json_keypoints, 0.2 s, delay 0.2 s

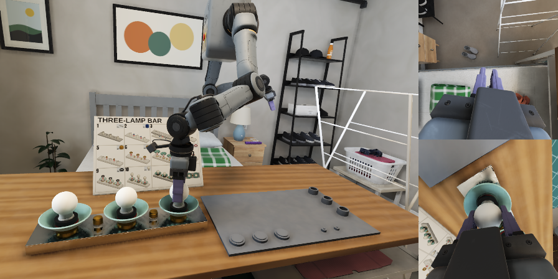R -182 -639 104, 0 0 -100, -9 -100 0, 55. L 438 301 271, 48 13 -87, -4 -98 -17, 14. Base. Camera -181 -1288 446, 12 96 -26, 99 -10 8
{"right": {"points": [-180.9, -639.1, 224.4, -178.3, -602.1, 104.2, -184.7, -676.9, 104.5]}, "left": {"points": [380.6, 285.9, 375.3, 436.9, 284.4, 268.0, 438.4, 317.9, 273.7]}, "base": [0.0, 0.0, 0.000]}

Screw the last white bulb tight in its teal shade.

{"right": {"points": [-181.0, -639.1, 224.6, -177.6, -594.6, 104.5, -185.4, -684.3, 104.8]}, "left": {"points": [380.6, 285.9, 375.4, 436.9, 284.4, 268.1, 438.4, 317.9, 273.8]}, "base": [0.1, 0.0, 0.001]}
